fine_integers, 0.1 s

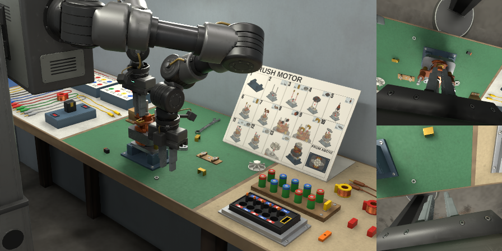R 300 -270 974, 1 0 -100, 23 -97 0, 25. L 348 -52 1058, 1 -1 -100, -15 99 -1, 11. Base. Camera -483 -1360 1678, 57 72 -40, 79 -61 1
30026,-27035,97367,-31207,-3615,-82,2482,34796,-5187,105791,-2371,31250,-102,1081,0,0,0

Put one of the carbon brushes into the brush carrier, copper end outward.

30041,-27049,97347,-31206,-3613,-78,2482,34824,-5205,105588,-2393,31240,-116,813,-11,0,0
